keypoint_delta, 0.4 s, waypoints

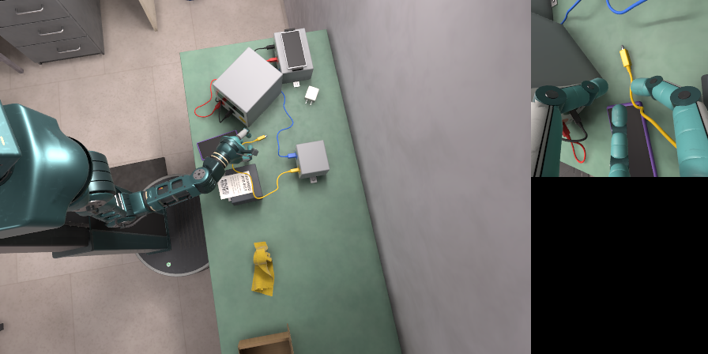R -71 1169 357, 39 77 50, -39 63 -68, 30, tips 0 -23 152, 20 12 152, -20 11 153. Base. Camera 1253, 0 98 19, 100 0 0

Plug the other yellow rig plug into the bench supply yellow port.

R507519504519472510511482528t500500500i500500500m500500500 B500500500
